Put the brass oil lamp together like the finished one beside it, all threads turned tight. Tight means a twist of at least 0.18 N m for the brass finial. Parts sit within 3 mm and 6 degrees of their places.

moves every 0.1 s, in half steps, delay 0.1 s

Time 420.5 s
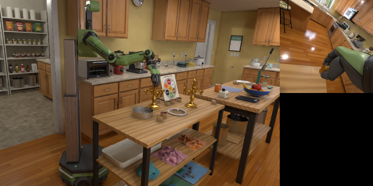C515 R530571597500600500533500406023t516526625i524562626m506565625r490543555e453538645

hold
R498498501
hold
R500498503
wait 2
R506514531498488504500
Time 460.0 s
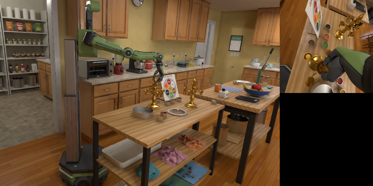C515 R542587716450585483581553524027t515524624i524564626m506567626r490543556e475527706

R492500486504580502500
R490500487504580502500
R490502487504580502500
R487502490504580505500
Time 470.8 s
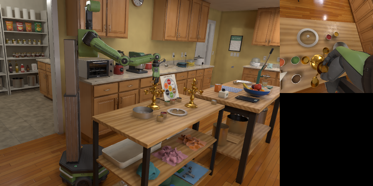C515 R541588714498582557501557418027t516523625i525564626m506566626r490543556e468544700

R485498506499580506500
R485498506498580507500
R484498509496580505500
R486498511497580502500
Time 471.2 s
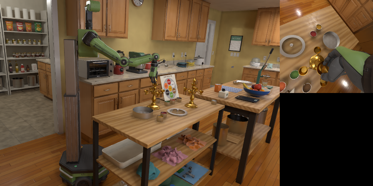C515 R541588713527583548455555430028t514522624i524563625m507566626r490543556e467546702

R490498510497562502500
R493498508500532503500
R495498506t502510498i499496499
hold
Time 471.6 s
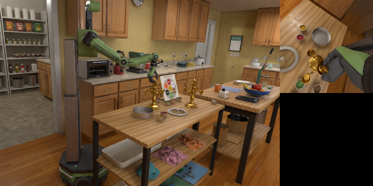C515 R540588713541584535432554450028t513522624i524563625m507566626r490543556e466547704

hold
Rt501505499i500498499m499496498
Rt499500500i500499500m500499500
Rt500498500i500501500m500501500
Rt500497500i500503500m500503500
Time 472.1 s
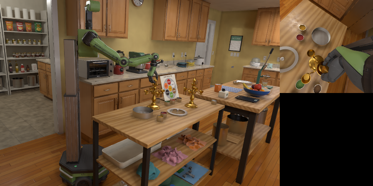C515 R540588714541584535432554450029t513522624i524564625m507567626r490543556e466547704

Rt500496500i499504500m500504500
R498500504500500500500i499508500m500506500r500499502
Rt501501500i499507500r500498506
Ri500504500r500497507
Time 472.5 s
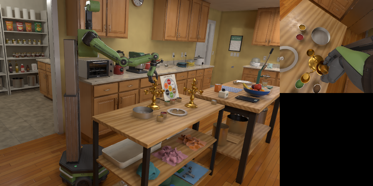C515 R540588714541584535432554450038t513518624i524569626m507571626r490543556e466547704

R500500497500478500500m499501499r500498506
R502500496503438500500t501501500m499500499r500500504
R506500495503408498500r500500503
R509500496505396496500
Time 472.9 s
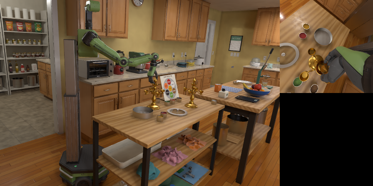C515 R540588714534584543443554439039t514520624i524573625m506574625r490540564e466547703

R510500497504394495500r500500501
R510500500502392493500
R510500503501392494500
R508500504499394496500
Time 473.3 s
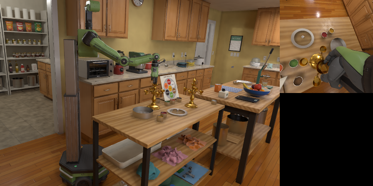C515 R540588714498582557501557418039t515520624i524573625m506574625r490540566e468545701

R509498506499394496500
R508500507498394494500
R507498510498392494500
R503500510496392495500
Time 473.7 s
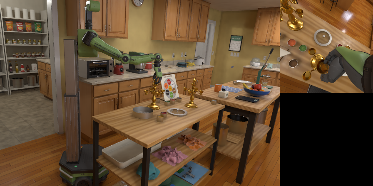C515 R541588715462583541559556441039t515520624i524573625m506574625r490540566e471539701

R501500512495394496500
R501500512494394499500
R500498510494416499500
R499498506497456500500
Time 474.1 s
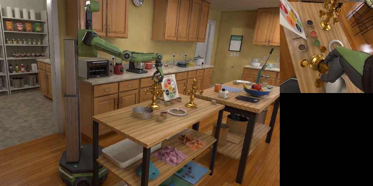C515 R541588715447585502585553496039t515520624i524573625m506574625r490540566e474532704

hold
hold
R500500500
R500500500500500500500
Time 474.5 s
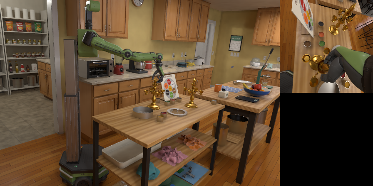C515 R541588715448585490584553512039t515520624i524573625m506574625r490540566e474530705

hold
hold
R500500500
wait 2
R504500502500500497500t500504500i500495500m500496500
R507500502501500494500t500505500
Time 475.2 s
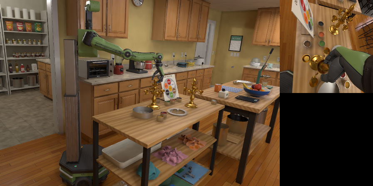C515 R541588715448585490584553512038t515520624i524573625m506573625r490540566e474530705

Ri500495500m500496500
Rt500504500i500494500m500496500
R500500500t500499500m500496500
Rt501505499i500497499m500498499
Rt502520495i499491497m500492497r500500498
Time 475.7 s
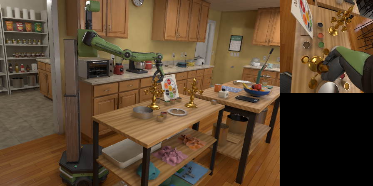C515 R542588716450586491585551513029t515523624i524567626m506568625r490540566e474531705

Rt503534488i498485495m500486494r500500497
R500498500t504537485i497483494m499484493r500500497
R500498500500502500500t504537485i497481493m499482493r500500497
R502500499500508500500r500500497
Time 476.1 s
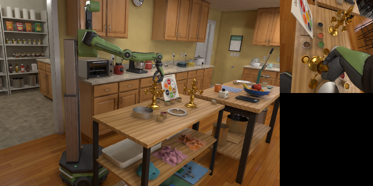C515 R541588715450586491585551513026t515526624i524566625m506568625r490540563e474531705

R503500498500514500500r500500497
R500500497501518502500r500500497
R500500497503520500500
Rr500501498
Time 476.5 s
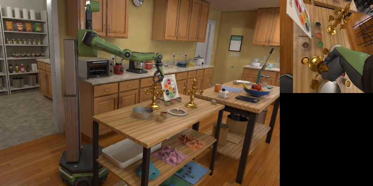C515 R542588716449586495586551506025t514526624i524565625m506567625r490540559e474531704

hold
R502500499500500500500
Rt507537485r500501499
hold
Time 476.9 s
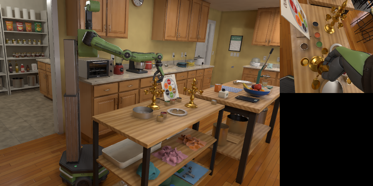C515 R542588716449586498586551502025t513526624i524565625m506567625r490541557e474532704

R500500497500502500500
R500500497500506500500t507537484r500501499
R500502497500510500500
R500500497502512499500
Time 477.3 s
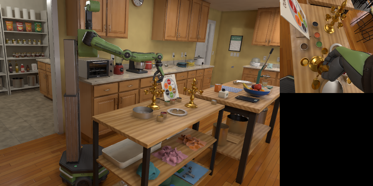C515 R542588716449586499586551500025t514526624i524565625m506567625r490542556e474532704

R500500497500512500500
hold
hold
R502500499500504500500
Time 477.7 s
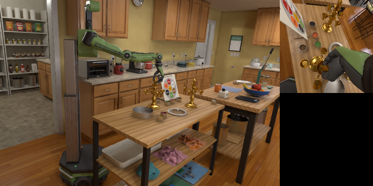C515 R542588716449586503586551495025t514526624i524565625m506567625r490543556e473533704

R500500497500508500500
R500500497500512500500
R500500497500512500500
R500500497500508500500
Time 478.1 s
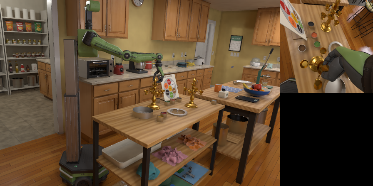C515 R542588715449586506585551491025t514526624i524565625m506567625r490543556e473533704

hold
hold
R502500499500504500500
R500500497500508500500
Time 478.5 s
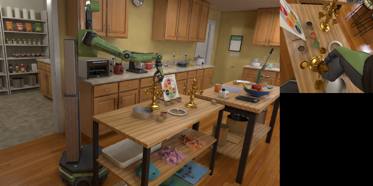C515 R542588715449586508585551488025t514526624i524565625m506567625r490543556e473534703

R500500497500512500500
R500502497500512500500
R500500497500508500500
hold
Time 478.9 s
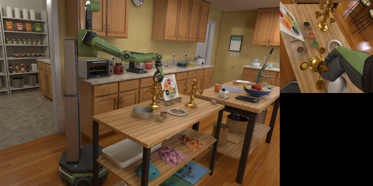C515 R542588715450586512584551483025t514526624i524565625m506567625r490543556e473534703

hold
R500500497500506500500
R500500497501514502500
R502502496501518502500t508537484
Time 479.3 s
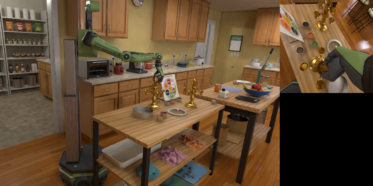C515 R542588715450586513584551480025t514526624i524565625m506567625r490543556e472535703

R502500496501518502500
R500500497500512500500
hold
hold
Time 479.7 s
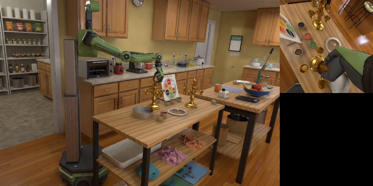C515 R542588715451585519581552473025t514526624i524565625m506567625r490543556e472535703

R500500497500504500500
R500500497500506500500
R500500497500510500500
R500500497501512502500
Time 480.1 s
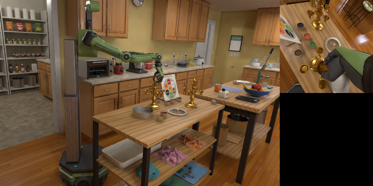C515 R542588715452585520580552471025t514526624i524565625m506567625r490543556e472536702

hold
hold
R502500499500504500500
R500500497500506500500
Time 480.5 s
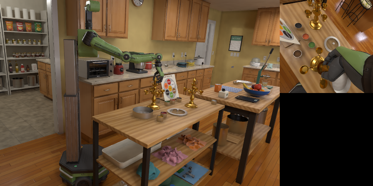C515 R542588715453585522579552467025t514526624i524565625m506567625r490543556e472536702

R500500497500510500500
R500500497501512502500
hold
hold
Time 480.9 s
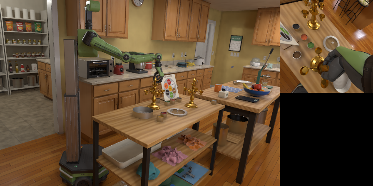C515 R542588715454585526576553463025t514526624i524565625m506567625r490543556e472536702

R502500499500504500500
R500500497500506500500
R500500497500510500500t509537484
R500500497501512502500
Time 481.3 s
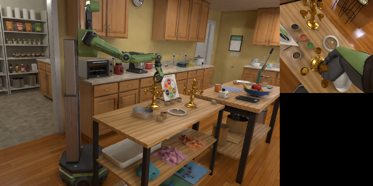C515 R542588715455585527576553461025t514526624i524565625m506567625r490543556e472537702

hold
hold
R502500499500504500500
R500500497500506500500
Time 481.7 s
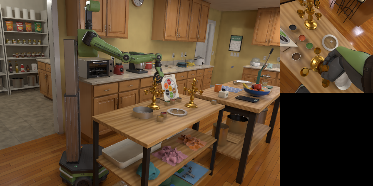C515 R542588715456585529574553458025t514526624i524565625m506567625r490543556e472537702

R500500497501510502500
R500500497501512502500
hold
hold
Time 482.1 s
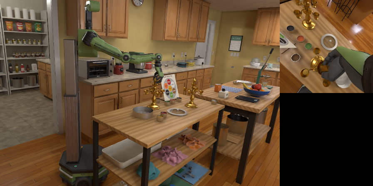C515 R542588715457585532571553454025t514526624i524565625m506567625r490543556e471537702

R499500498501504502500
R499500498501506502500t510538483i496481493
R500500497501510502500
R500500497501510502500
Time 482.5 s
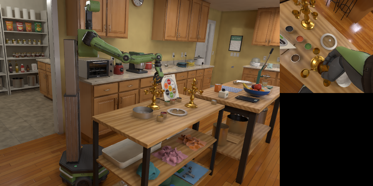C515 R542588715458584533570554452025t514526624i523565625m506567625r490543556e471538702

R499500498500508500500
hold
hold
hold
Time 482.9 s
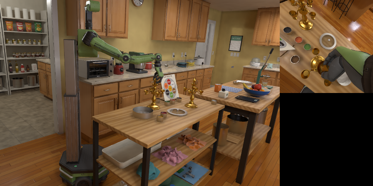C515 R542588715459584535568553450025t514526624i523565625m506567625r490543556e471539701

R499500498500504503500
R499500498500506503500
R499500498501510502500
R498500497500512500500
hold
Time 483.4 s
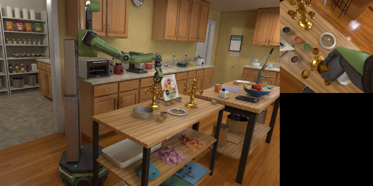C515 R542588715460584536566554448025t514526624i523565625m506567625r490543556e471538701

R499500498
hold
hold
R499500498500504503500
R499500498500506503500
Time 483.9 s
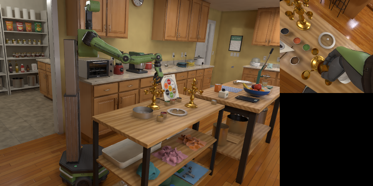C515 R542588715461584537565554446025t514526624i523565625m506567625r490543556e471539701

R498500497501510502500
R498500497500512500500
hold
hold
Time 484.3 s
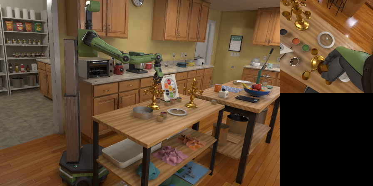C515 R542588715463584539561554443025t514526624i523565625m506567625r490543556e471539701

R499500498500506503500
R498500497500508503500
R498500497501510502500
R498500497501512502500
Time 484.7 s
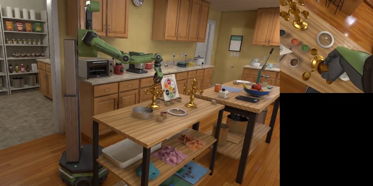C515 R542588715463584541559555441025t514526624i523565625m506567625r490543556e471539701

hold
hold
hold
R498500497500506500500
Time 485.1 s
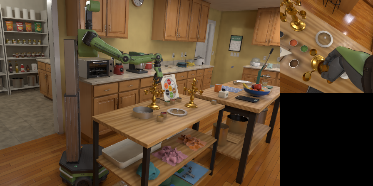C515 R542588715465584542557555439025t514526624i523565625m506567625r490543556e470540701

R498500497501510502500
R498500497501516502500
R498500497500518503500
hold
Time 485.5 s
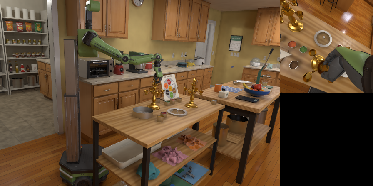C515 R542588715468583545552555435025t514526624i523565625m506567625r490543556e470540701

hold
hold
R496500498501508502500
R496500498500512503500
R496500498500516503500
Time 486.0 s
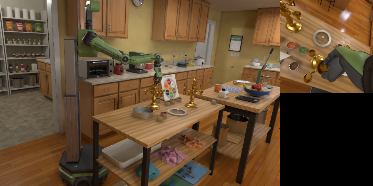C515 R542588715470583546550555433025t514526624i523565625m506567625r490543556e470541701

R496500498500516503500
R496500498500512503500
hold
hold
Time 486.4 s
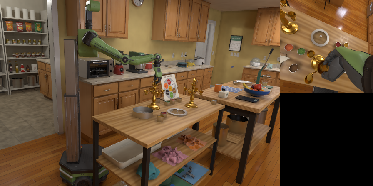C515 R542588715473583549543556429025t513526624i523565625m506567625r490543556e470541701

Rt509529490i498486496m500487495
Rt503510498i499495499m500495499
Rt500499500i500501500m500501500
Rt500498500i500502500m500502500
R497498500500502500500t500498500i499503500m500503500
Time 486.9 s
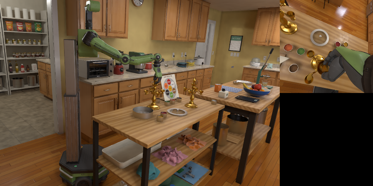C515 R542588714473583549543556429028t513524624i524566626m506568625r490543556e470541701

Rt500497500i499504500m500504500
Rt501489499i500512499m500512500r500498504
Rt502483499i500519499m500519500r500497506
Rt502485500i501517500r500498507
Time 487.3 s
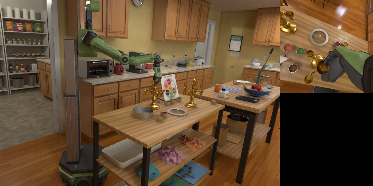C515 R541588714473583549542556429039t513519624i523573625m506574625r490542557e469541701

Rm500508500r500500506
Rr500500504
hold
hold
